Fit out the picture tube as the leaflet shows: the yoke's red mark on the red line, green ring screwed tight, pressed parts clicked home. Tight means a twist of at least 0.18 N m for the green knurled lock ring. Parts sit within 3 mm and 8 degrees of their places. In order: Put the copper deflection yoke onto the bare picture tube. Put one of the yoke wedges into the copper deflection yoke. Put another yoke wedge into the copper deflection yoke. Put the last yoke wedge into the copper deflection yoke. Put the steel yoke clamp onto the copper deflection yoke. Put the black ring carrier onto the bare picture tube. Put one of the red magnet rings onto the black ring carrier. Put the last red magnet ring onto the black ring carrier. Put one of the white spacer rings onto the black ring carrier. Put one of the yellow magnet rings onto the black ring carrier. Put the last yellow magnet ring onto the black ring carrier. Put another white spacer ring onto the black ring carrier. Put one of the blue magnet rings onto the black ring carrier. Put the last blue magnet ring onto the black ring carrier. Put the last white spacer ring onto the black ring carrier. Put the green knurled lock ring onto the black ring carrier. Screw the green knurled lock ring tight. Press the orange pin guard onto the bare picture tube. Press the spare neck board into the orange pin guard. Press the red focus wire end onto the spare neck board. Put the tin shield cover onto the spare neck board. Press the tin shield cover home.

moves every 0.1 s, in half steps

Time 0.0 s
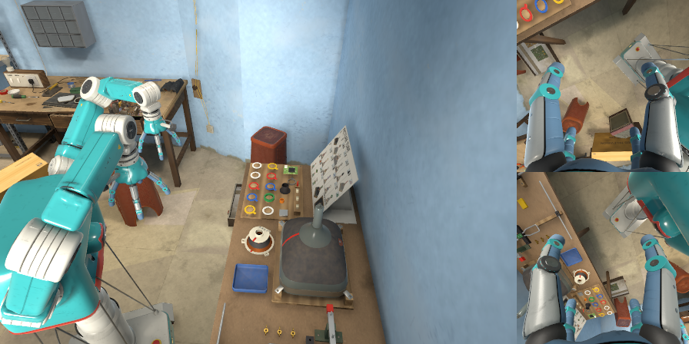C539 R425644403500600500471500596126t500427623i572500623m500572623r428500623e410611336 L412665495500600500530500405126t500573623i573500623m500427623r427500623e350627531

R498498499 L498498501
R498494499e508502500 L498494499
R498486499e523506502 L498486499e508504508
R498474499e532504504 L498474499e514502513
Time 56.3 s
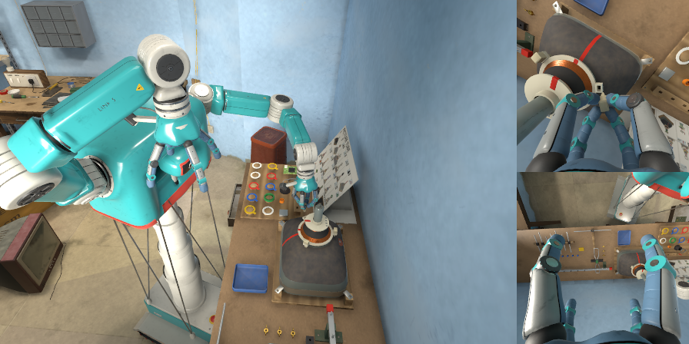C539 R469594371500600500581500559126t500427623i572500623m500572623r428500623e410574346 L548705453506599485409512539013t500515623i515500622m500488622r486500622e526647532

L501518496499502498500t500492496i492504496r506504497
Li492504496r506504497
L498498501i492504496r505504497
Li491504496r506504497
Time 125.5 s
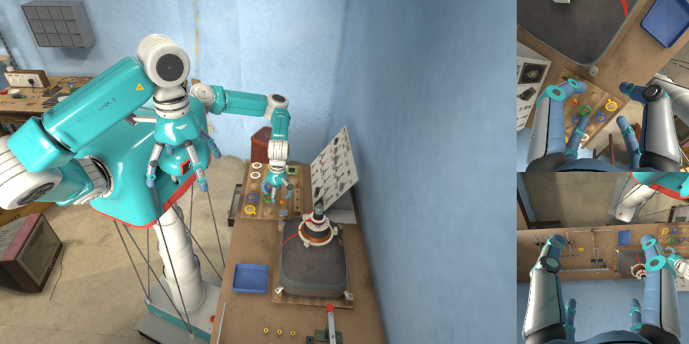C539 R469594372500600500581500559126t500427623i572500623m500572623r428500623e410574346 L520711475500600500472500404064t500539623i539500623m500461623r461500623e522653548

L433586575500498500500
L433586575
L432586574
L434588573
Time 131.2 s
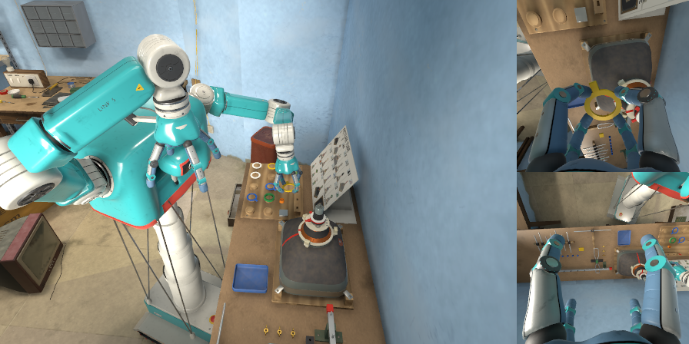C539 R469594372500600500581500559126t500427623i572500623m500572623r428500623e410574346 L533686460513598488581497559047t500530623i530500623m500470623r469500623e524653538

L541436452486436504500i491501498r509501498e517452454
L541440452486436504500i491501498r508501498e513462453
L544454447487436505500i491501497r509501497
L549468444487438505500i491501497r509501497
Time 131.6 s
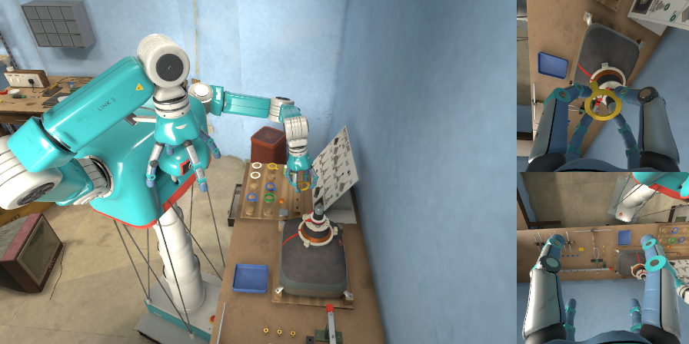C539 R469594372500600500581500559126t500427623i572500623m500572623r428500623e410574346 L543675448515598485544507590047t500530623i530500623m500470623r469500623e527645527

L549484444488448503500i491501497r509501497
L546494447490460503500i491502498r508502498
L538502455494478502500i491502498r508502498
L532504463498492499500i491502498r508502498
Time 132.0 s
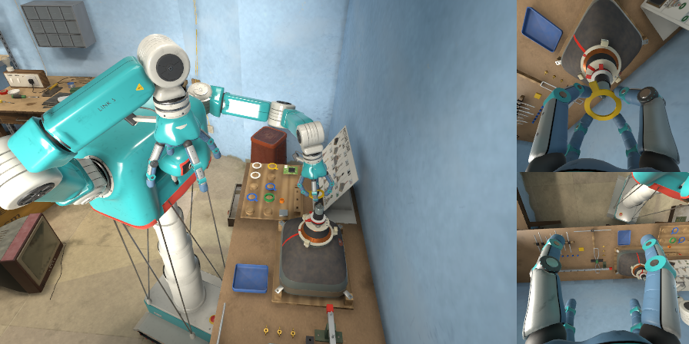C539 R469594371500600500581500559126t500427623i572500623m500572623r428500623e410574346 L553675437517597484520513597047t500530623i530500623m500470623r469500623e527643514

L521514476i491502498r508502498
L510524489i491502497r508502498
L501530498i491502497r508502498
L498530501i491502497r508502498e496526499
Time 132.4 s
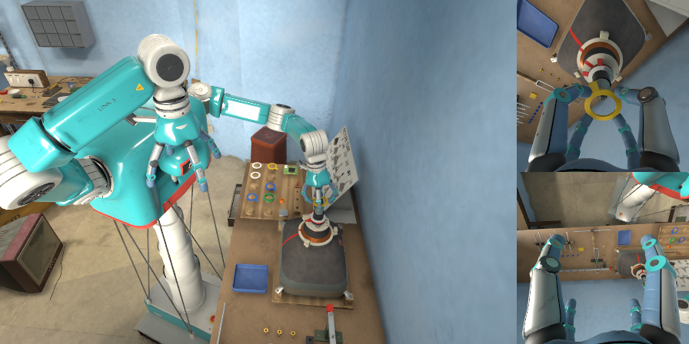C539 R469594372500600500581500559126t500427623i572500623m500572623r428500623e410574346 L555680434517597484520513597047t500530623i530500623m500470623r469500623e526645511

L498530501i491502498r509502498e494528502
L498530501i491502498r509502498e496522501
L498528501i491502497r509502497e496518501
L499528502i491502497r508502498
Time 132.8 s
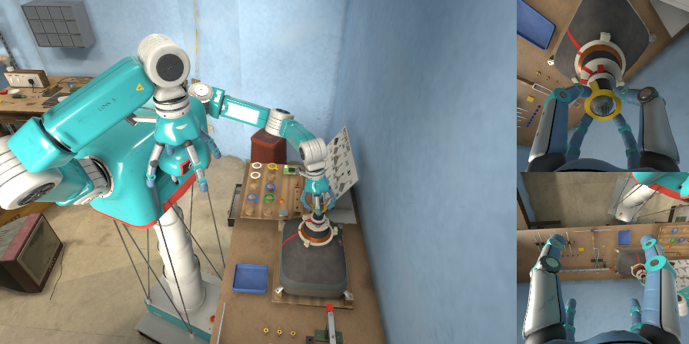C539 R469594372500600500581500559126t500427623i572500623m500572623r428500623e410574346 L555688434517597484520513597047t500530623i530500623m500470623r469500623e525650511

L499516502i491502497r508502498
Li491502497r508502497
Li491502497r509502497
Li491502497r509502497
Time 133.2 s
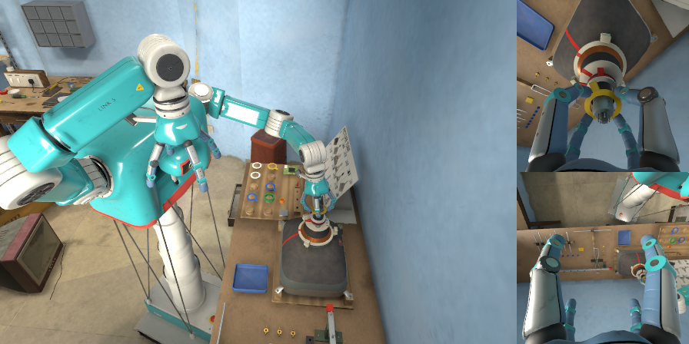C539 R469594372500600500581500559126t500427623i572500623m500572623r428500623e410574346 L555689435517597484520513597047t500530623i530500623m500470623r469500622e524651511

Li491502497m500508498r508502498
Li491502497r508502498
L498496501i491502497r508502498
Li491502498r508502498
Li491502498r509502498
Li491502498r509502498
Lt500494498i491502497r508502498
Li491502497r508502498
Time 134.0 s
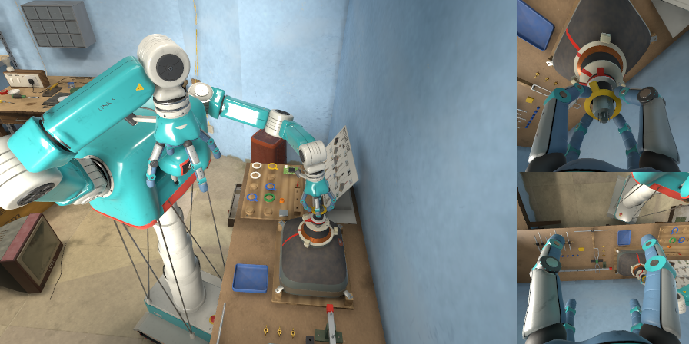C539 R469594372500600500581500559126t500427623i572500623m500572623r428500623e410574346 L555689434517597484520513597047t500530622i530500623m500470623r469500623e524651511

L497498503502502499500i491502497r508502498
L495502503502508499500i491502497r509502498
L495504503501510498500i491502498r509502498
L499504502i491502498r509502498
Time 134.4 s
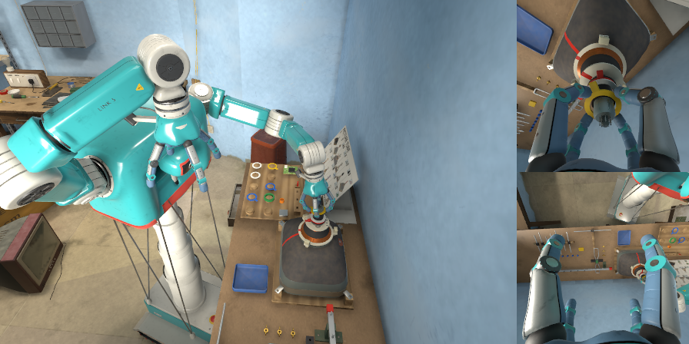C539 R469594372500600500581500559126t500427623i572500623m500572623r428500623e410574346 L555690435518597484525511596047t500530622i530500623m500470623r469500623e524651512

L500502500i491502498r509502498
L501500498i491502497r509502498
L503500497503500503500i491502497r509502498
L503500497512500513500i491502497r509502498
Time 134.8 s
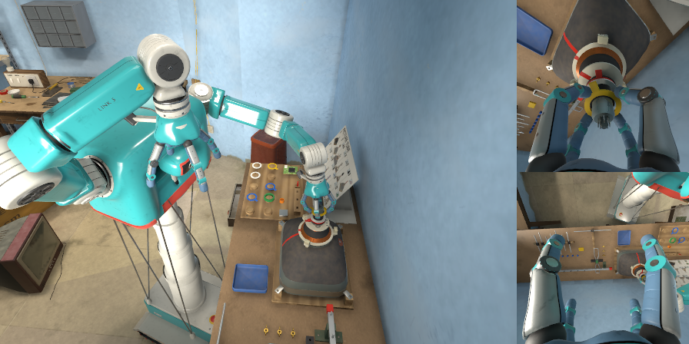C539 R469594372500600500581500559126t500427623i572500623m500572623r428500623e410574346 L556691435515598486524510596047t500530622i530500623m500470623r469500623e524651511

L503500497518500520500i491502497r509502497
L503500495521502524500i491502497r509502497
L499502498518500520500i491502497r508502497
L498502501509500510500i490502497r508502498
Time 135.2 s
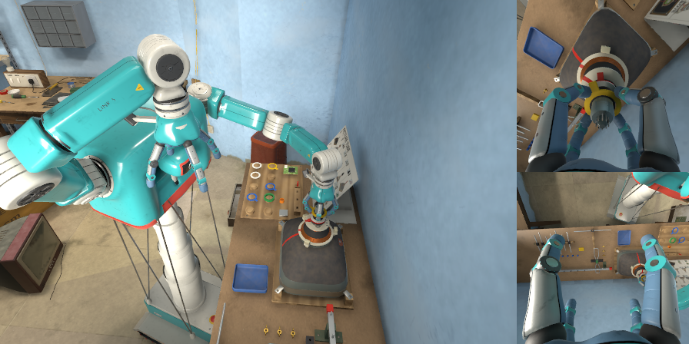C539 R469594371500600500581500559126t500427623i572500623m500572623r428500623e410574346 L556692434500600500524500597047t500530622i530500623m500470623r469500623e522646499

L497504503503500503500i491502497r508502498
L497506503i491502498r508502498
L496508501i491502498r509502498
L498508501i491502498r509502498
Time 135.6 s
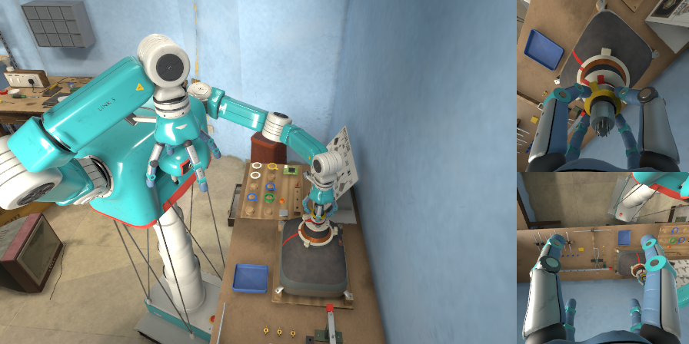C539 R469594372500600500581500559126t500427623i572500623m500572623r428500623e410574346 L555694434499600500524500597047t500530622i530500623m500470623r469500623e522647498

L498508501i491502497r509502498
L498508501t500495499i491502497r509502498
L498508501i491502497r509502498
L498508501i491502497r509502497
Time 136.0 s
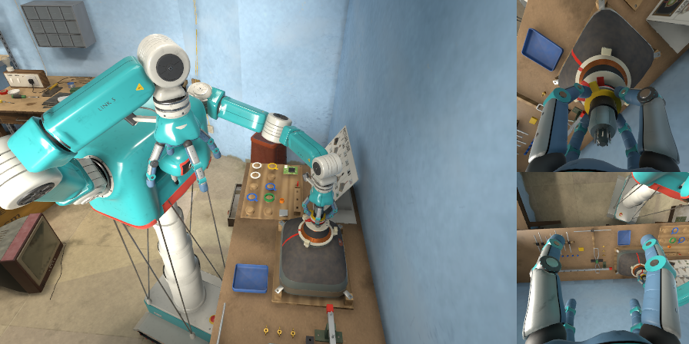C539 R469594372500600500581500559126t500427623i572500623m500572623r428500623e410574346 L556696434499600500524500597047t500530623i530500623m500470623r469500623e521648498

L498506501i491502497r509502497
Li491502497r509502497
Li491502497r508502497
L499498502i491502498r508502498
Li491502498r508502498
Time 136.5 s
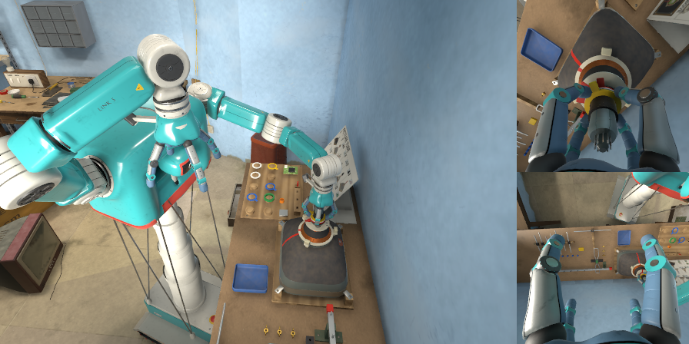C539 R469594372500600500581500559126t500427623i572500623m500572623r428500623e410574346 L555697435499600500524500597047t500530623i530500623m500470623r469500622e521648498

Lt500497499i495501499m500505499r505501499
L498498501t500499500i499500500m500501500r501500500
Lt500501500i501500500m500499500r499500500
Lt500503500i502500500m500497500r498500500
Lm500498500r498500500
